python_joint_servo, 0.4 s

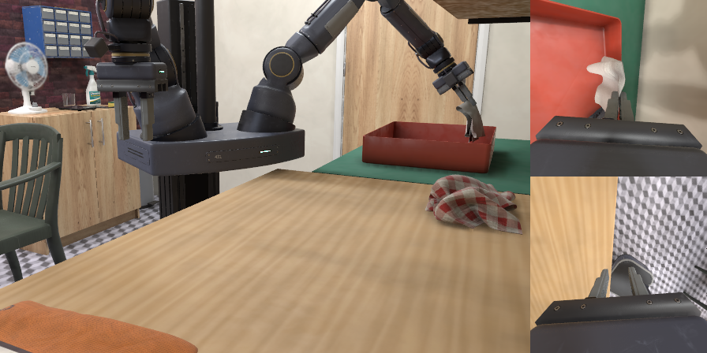R joints 8 12 -11 110 -21 53 43, 380 -352 163, 0 0 -100, -77 -64 0, 36. L joints 46 28 -40 80 64 46 -3, 305 745 164, 53 30 -79, 73 30 61, 3. Torso joints 516. Base. Camera 1215 -643 281, -81 55 -22, 56 83 0
right.servo_j([0.140, 0.217, -0.195, 1.919, -0.358, 0.929, 0.755])
right.gripper.move(0.036)
left.servo_j([0.811, 0.493, -0.706, 1.403, 1.111, 0.798, -0.052])
left.gripper.move(0.003)
torso.move(0.516)
base.move(0.000, 0.000, 0.000)

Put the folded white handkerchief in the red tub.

right.servo_j([0.140, 0.216, -0.195, 1.919, -0.359, 0.928, 0.756])
left.servo_j([0.982, 0.666, -0.632, 1.237, 1.256, 0.832, -0.050])
left.gripper.move(0.006)
